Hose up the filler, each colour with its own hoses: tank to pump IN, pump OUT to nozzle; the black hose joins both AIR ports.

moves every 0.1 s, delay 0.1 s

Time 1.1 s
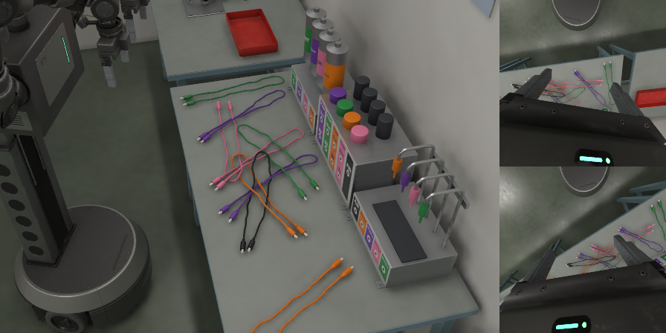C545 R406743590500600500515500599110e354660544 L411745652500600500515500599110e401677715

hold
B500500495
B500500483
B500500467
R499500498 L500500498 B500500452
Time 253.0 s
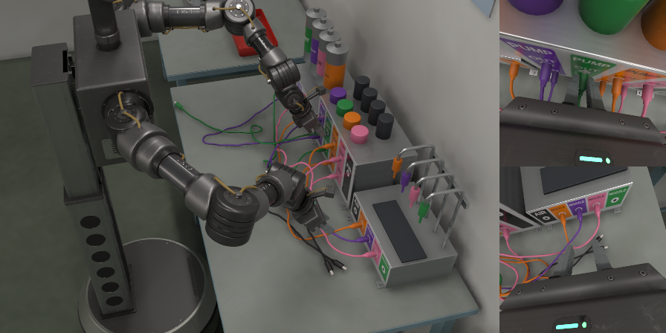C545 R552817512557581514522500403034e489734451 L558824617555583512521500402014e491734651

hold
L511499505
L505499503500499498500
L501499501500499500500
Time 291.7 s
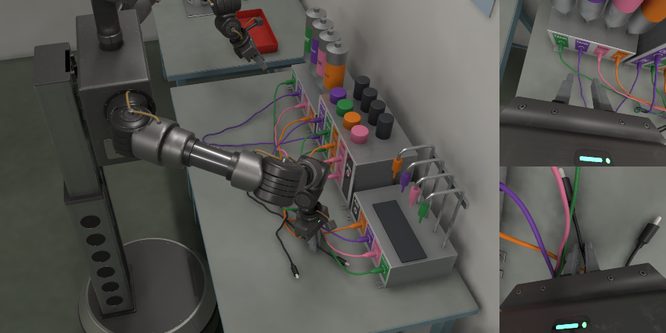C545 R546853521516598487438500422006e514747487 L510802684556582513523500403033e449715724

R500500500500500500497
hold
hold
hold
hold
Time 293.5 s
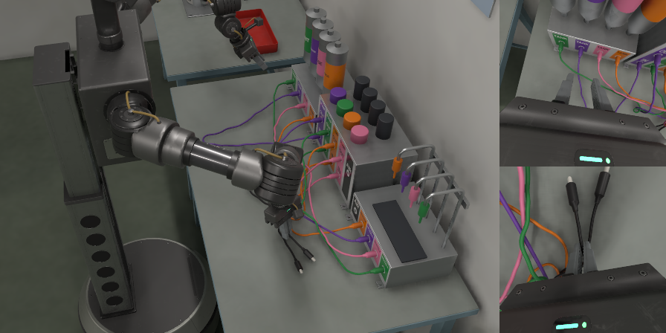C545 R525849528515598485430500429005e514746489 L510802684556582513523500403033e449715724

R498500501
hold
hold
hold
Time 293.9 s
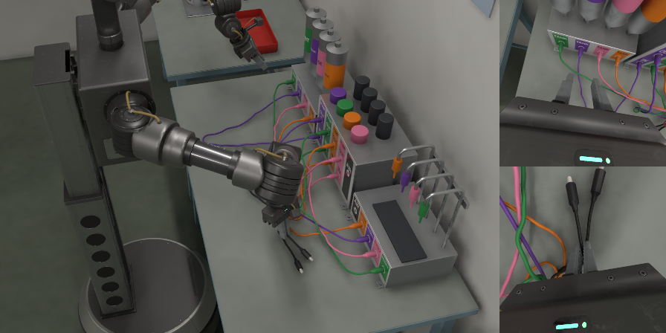C545 R524849528515598485429500429005e514746489 L510802684556582513523500403033e449715724

R504500499500502500490e501496500
R509501497500503500500
R515502494500505500500
R519504491500507500500
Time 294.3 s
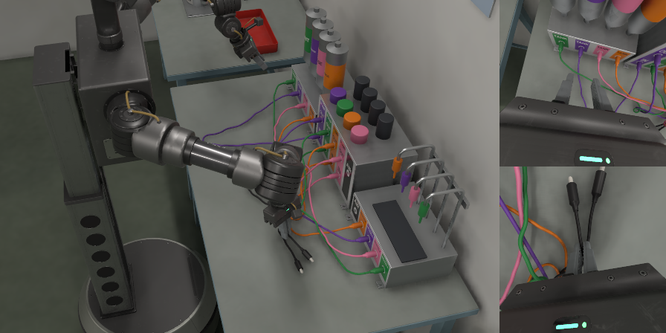C545 R526849528515598484427500431005e514746489 L510802684556582513523500403033e449715724

R518506491500508500500
R515509492500507500500
R510508495
R506506497499502499519
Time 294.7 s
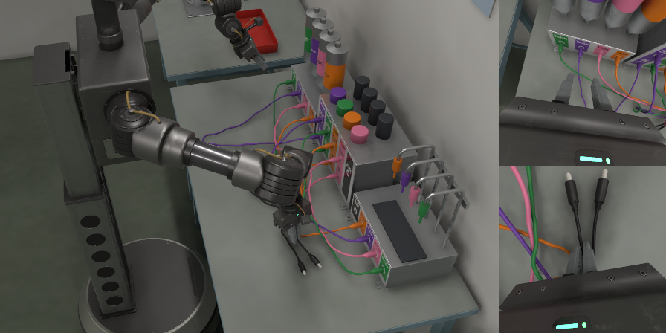C545 R533852524513598483421500439005e514747489 L510802684556582513523500403033e449715724

R502503499
hold
hold
hold
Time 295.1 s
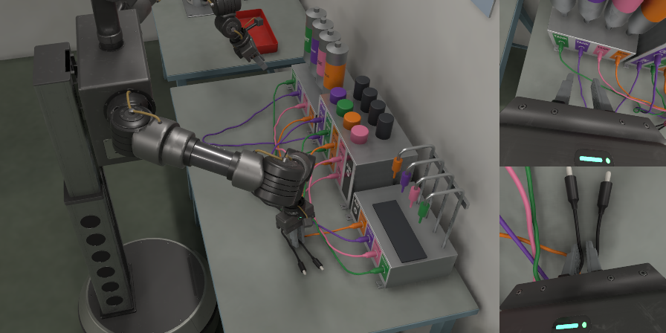C545 R534853524513597482420500439021e514748489 L510802684556582513523500403033e449715724

hold
R500499500
R500495500
R500490499500500500510
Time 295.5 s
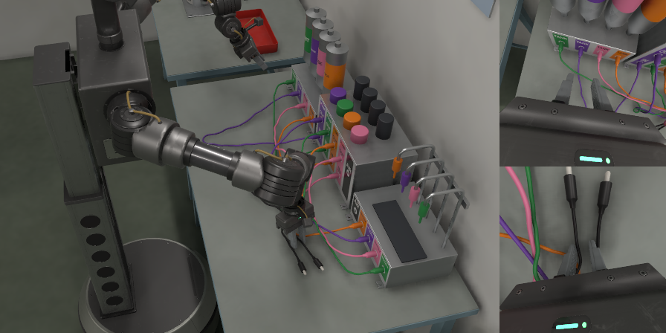C545 R534853524513597482420500439024e514748489 L510802684556582513523500403033e449715724

R502482496498500498500
R505476493495500496500
R510476487490500492500
R514481481486500489500e507488519
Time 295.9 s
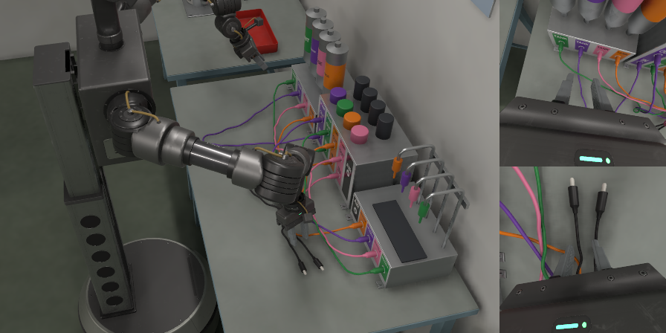C545 R535847522516597480420500439034e514744489 L510802684556582513523500403033e449715724

R514488480485500489500e509488525
R513492482486500490500e509490528
R509494487490500493500e506493522
R505496492494500496500e503498512
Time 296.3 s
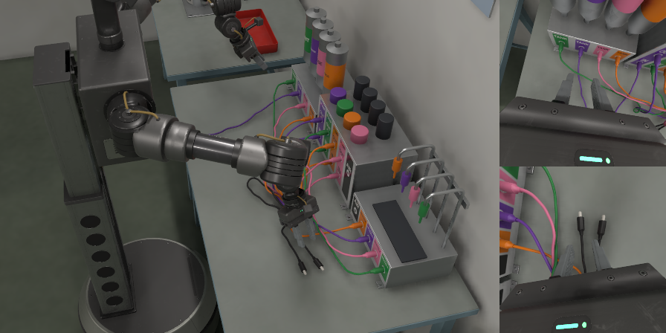C545 R540841515529588462421500439034e517739497 L510802684556582513523500403033e449715724

R502498496497500498500
hold
hold
hold
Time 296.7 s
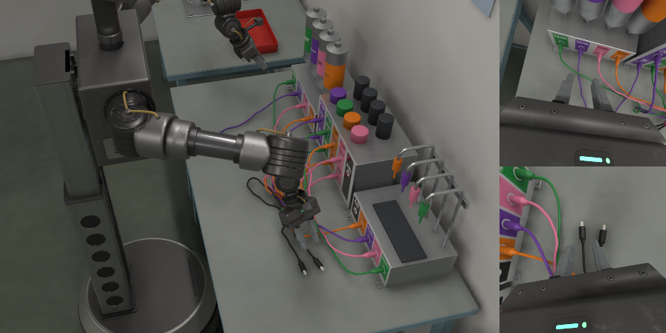C545 R541840513533584457421500439034e518739500 L510802684556582513523500403033e449715724

R502503499500502500497
R504507496499504499500
R506513492498507499500
R508517489498508498500
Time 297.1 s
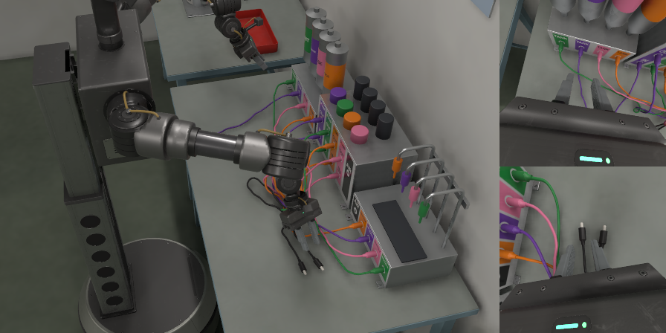C545 R543843511531583454418500443031e518741502 L510802684556582513523500403033e449715724

R509519488498508499500
R509518488498506499500
R507516489499504499500
R505513491
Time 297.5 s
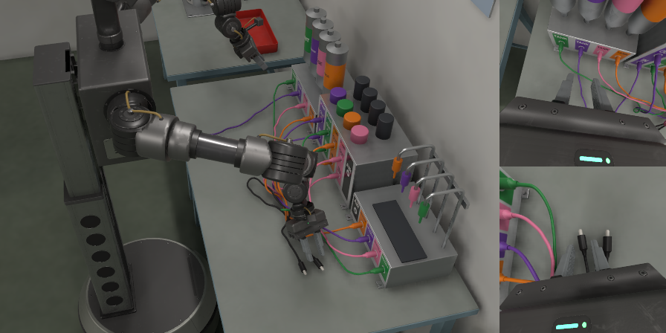C545 R546850507528582450413500451031e518748503 L510802684556582513523500403033e449715724

R503509494
R502506496
hold
R500501499
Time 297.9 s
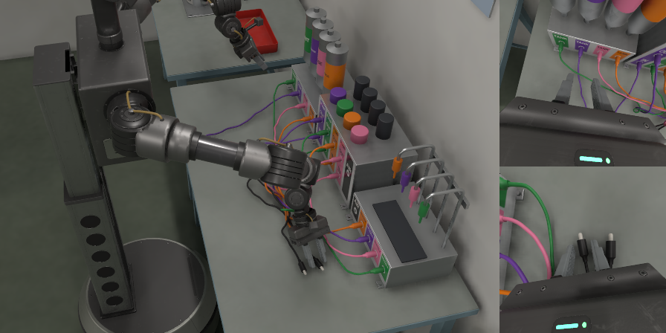C545 R547853505528582450413500451031e518750502 L510802684556582513523500403033e449715724

hold
R500500500500500500469
hold
hold
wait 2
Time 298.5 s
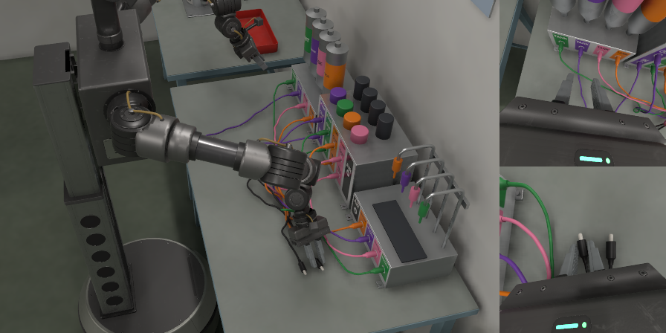C545 R547853505528582450413500451016e518750502 L510802684556582513523500403033e449715724

hold
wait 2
R500492500
R500482501500499500500
R500467506500495500500
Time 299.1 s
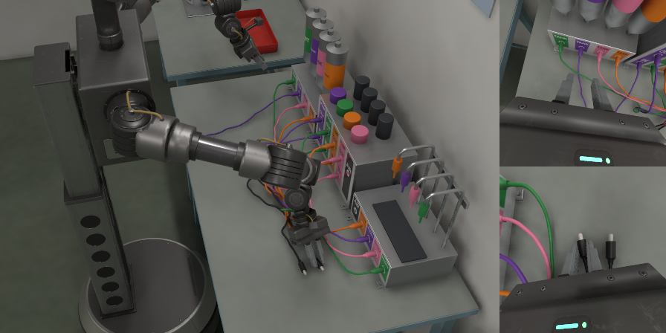C545 R547852505528582450413500451015e518749502 L510802684556582513523500403033e449715724

R500458512500489500500e502465493
R499459521500480500500
R499468527500473500500
R501475531500470500500
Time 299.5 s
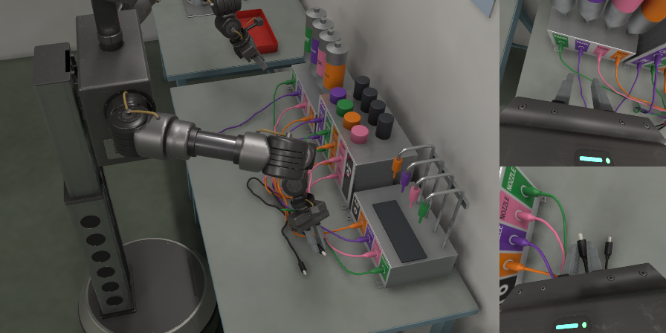C545 R547836511538582457424500435015e518735499 L510802684556582513523500403033e449715724

R503480532500469501500
R505485532500469501500
R508489532501469500500
R512494532501469500500e492510470
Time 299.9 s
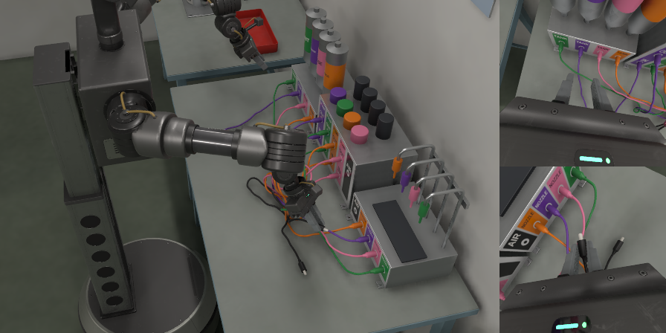C545 R548828524552582476458499409015e516730494 L510802684556582513523500403033e449715724

R515498531501469500500e488519463
R518503530501469501500
R522507530501469500500
R527515528501474500500
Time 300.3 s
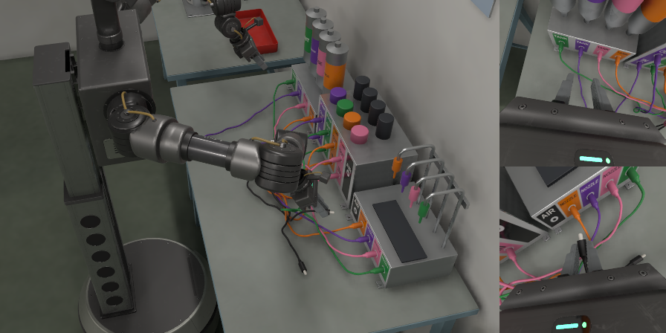C545 R554828535556583496494500400015e513735485 L510802684556582513523500403033e449715724

R530523523501481500500
R528528516500489500500
R521529508
R513523503
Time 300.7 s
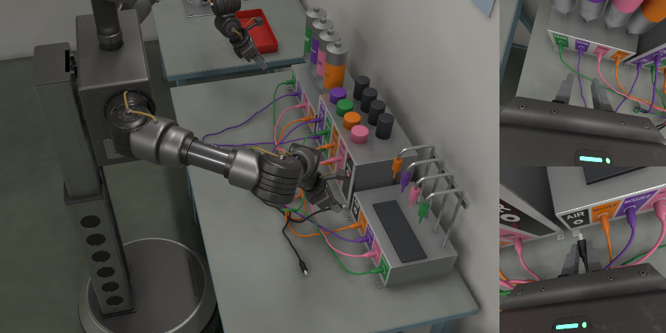C545 R566837544555583513523500403015e513744486 L510802684556582513523500403033e449715724

R507515501501500500500
R502507500
R500503500
hold
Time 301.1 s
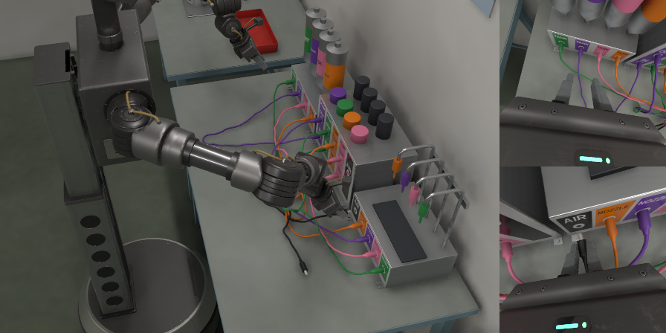C545 R568842545555582513523500403015e514746487 L510802684556582513523500403033e449715724

hold
hold
R503500501
R506500501
R508500502
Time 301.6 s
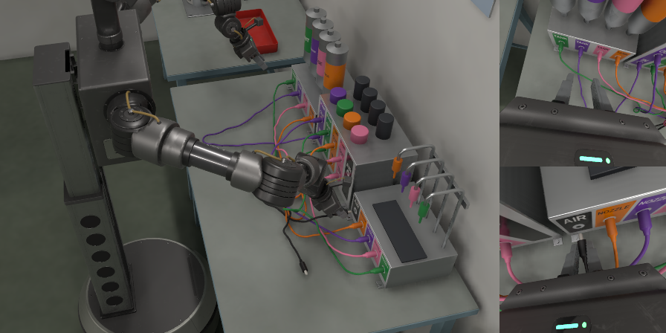C545 R569842545555582513523500403015e514747487 L510802684556582513523500403033e449715724

R508500502
R508500502
R508500502
R509499502
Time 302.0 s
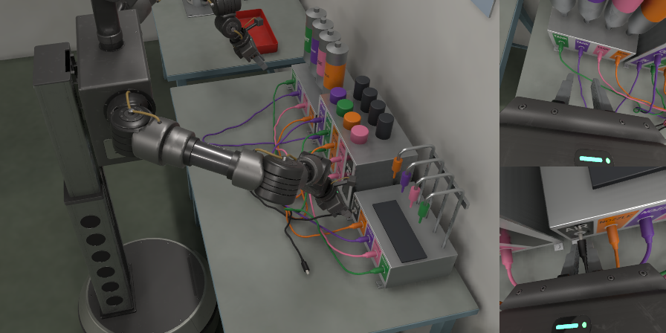C545 R572842546555583513523500403015e514747489 L510802684556582513523500403033e449715724

R510499502
hold
R508500502
hold
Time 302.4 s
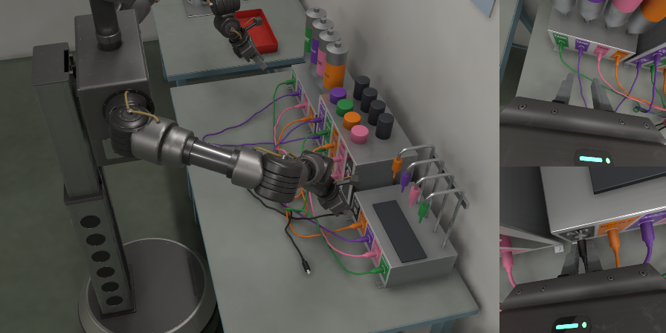C545 R574842546554583513524500403015e515747491 L510802684556582513523500403033e449715724

hold
hold
R510500502501500498500e502498505
R513499503501500497500e502499506
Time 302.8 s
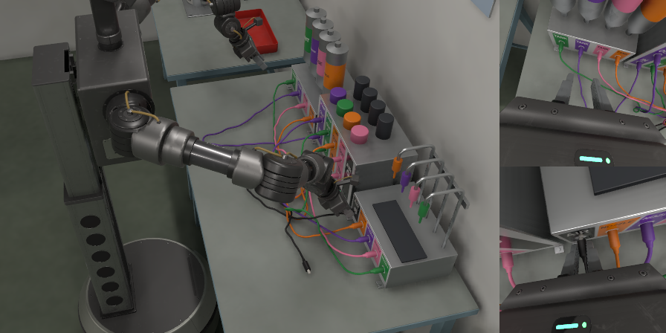C545 R574842546554583513523500403015e515747491 L510802684556582513523500403033e449715724

R516499504501500496500
R519499505501501496500
hold
R517499504501501495500
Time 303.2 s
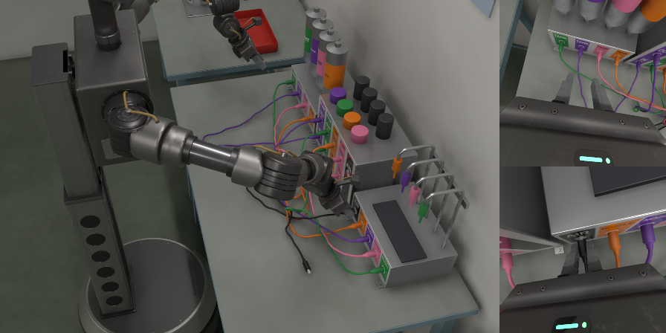C545 R574842546554583513524500403015e515747492 L509801683556582513522500403033e449715724

R514499503501501496500
R509499502501501498500
R505499501501501500500
R502499500
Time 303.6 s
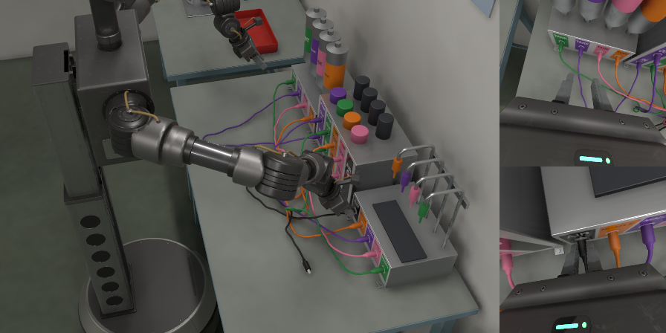C545 R575842546555583513523500403015e515746492 L510802684556582513523500403033e449715724

R501499500501500500500
hold
hold
R506500501501500497500
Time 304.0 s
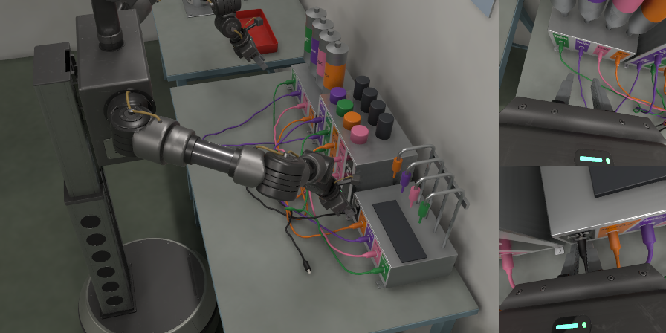C545 R575842546554583513523500403015e515746491 L510802684556582513523500403033e449715724

R510500502501500495500
R513500503501500494500
R517500504502501494500
R518500504
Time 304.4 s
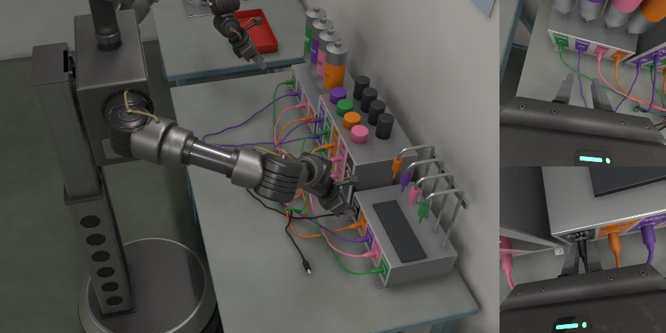C545 R575843546557581514524500403015e515748491 L509802684556582513522500403033e449715724

R519499504501501497500
R519499504500501500500
R519499505500501501500
R517499505500501502500
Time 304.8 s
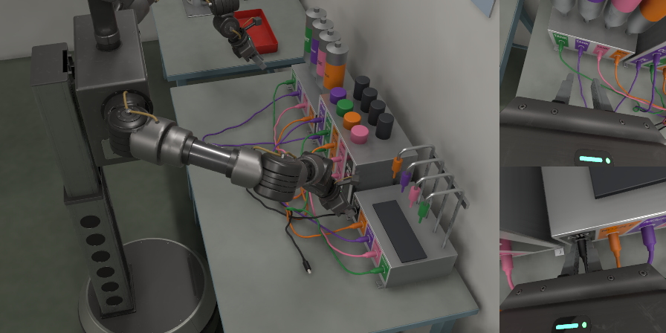C545 R575842546555582513524500403015e515748492 L509801683556582513522500403033e449715724

R516499504500501501500 L504502501
R512499502
R507499501501500496500
R502499500
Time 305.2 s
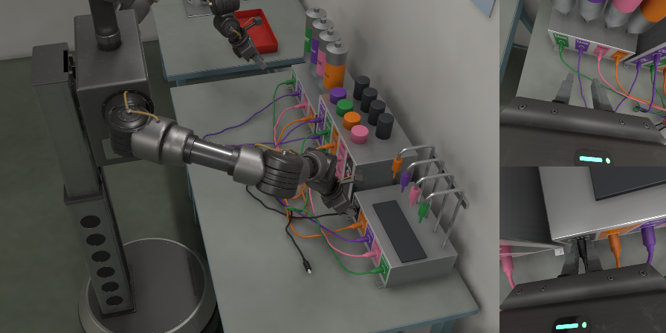C545 R575842547552585512523500403015e516747494 L509802684556582513523500403033e449715724

R499499500
R498499500
R498499499 L500500499
R498499499501500499500
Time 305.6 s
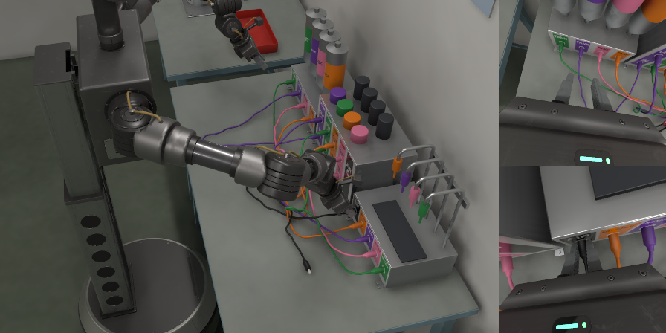C545 R575843547554583513523500403015e515747492 L510802684556582513523500403033e449715724

hold
hold
R499499500500500500500 B500500500
hold
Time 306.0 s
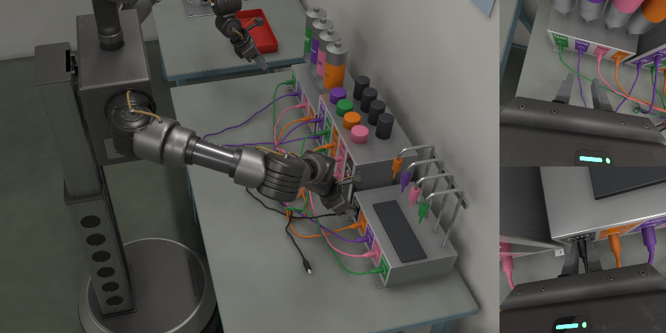C545 R575843547554583513523500403015e515747491 L510802684556582513523500403033e449715724

hold
hold
R500500500
hold
hold
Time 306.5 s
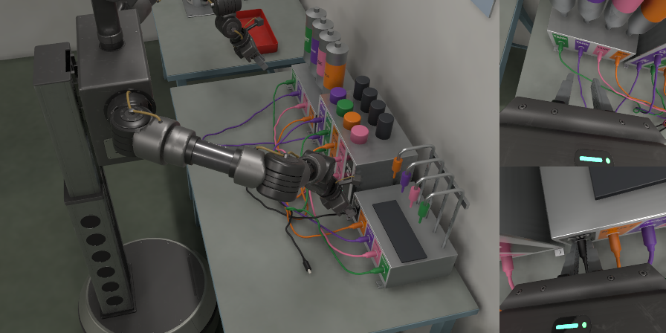C545 R575843547554583513523500403015e515747492 L510802684556582513523500403033e449715724

hold
R500500500500500500515
hold
hold
hold
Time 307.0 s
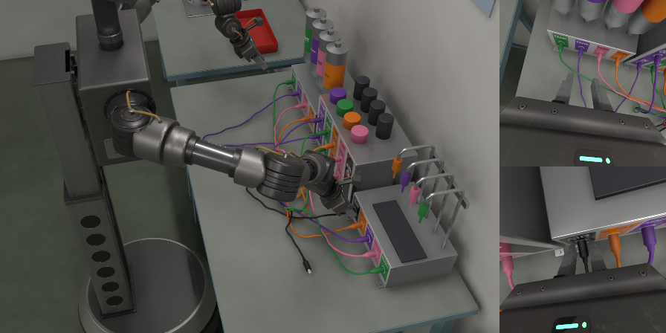C545 R575843547554583513523500403030e515747492 L510802684556582513523500403033e449715724

R499498500
R495493499
R490487496500502499500
R481482490500509499500
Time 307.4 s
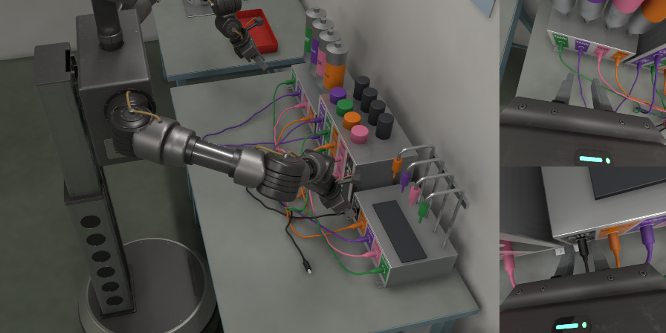C545 R574840546555583513522500403030e515745490 L510802684556582513523500403033e449715724

R475480483500518500504
R473485478500525500500
R476491477500528500500
R477496477500530500500e506499518
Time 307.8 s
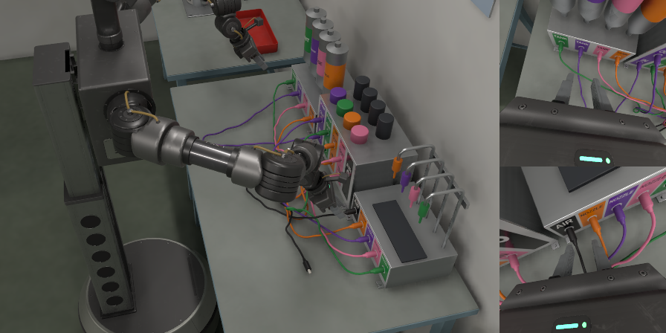C545 R564834538556583496493501400034e515743488 L510802684556582513523500403033e449715724

R477497476500531500500e507499522
R477498476499531500500e509495527
R476498476499531500500e510487532
R476498476499531500500e510479536
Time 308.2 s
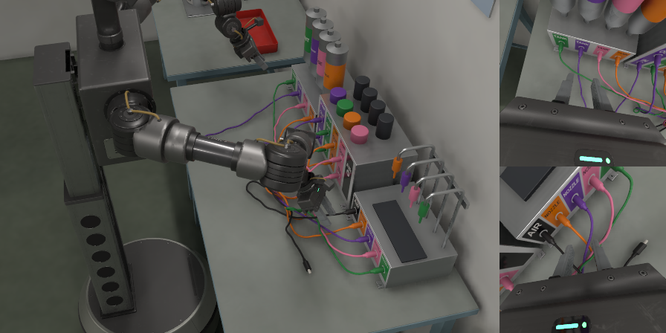C545 R556833530551583477458501409034e517742494 L510802684556582513523500403033e449715724

R477499475499531500500e508476536
R477499475499531500500e505477532
R476500475499531500500e503486523
R476501475499531500500e502494516
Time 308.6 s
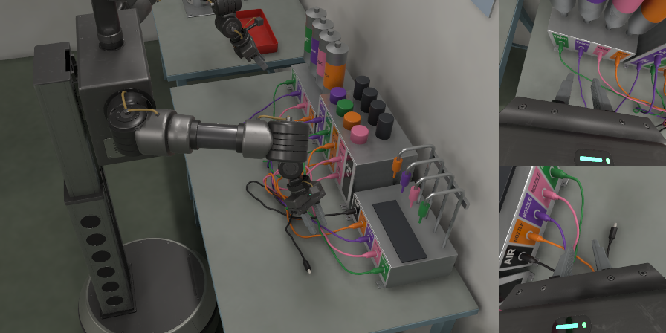C545 R546833520538582458424501435034e520733507 L510802684556582513523500403033e449714724

R477505477499530501500e501497510
R481514481500525501500e501507508
R486521486500518500500
R493521492500510500500
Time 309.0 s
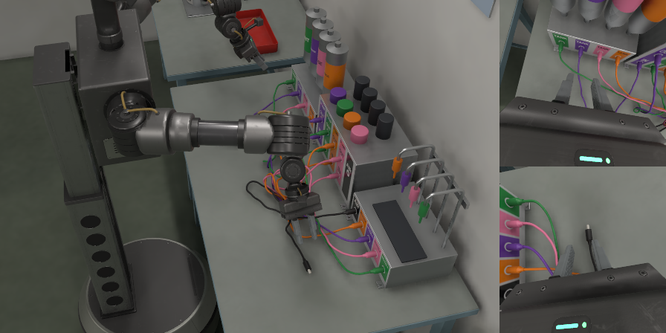C545 R537838511518582446405501469034e520734512 L510802684556582513523500403033e449715724

R497516497
R500509500
hold
R500500500
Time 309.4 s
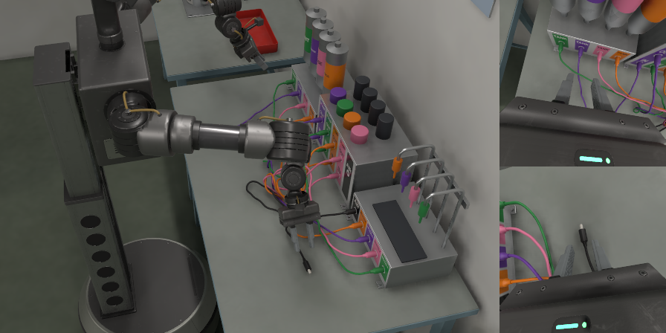C545 R537842511516582445404501472034e520738512 L510802684556582513523500403033e449715724

hold
R500499500500500500497
R501502498
R501506495499499500500
R502512490
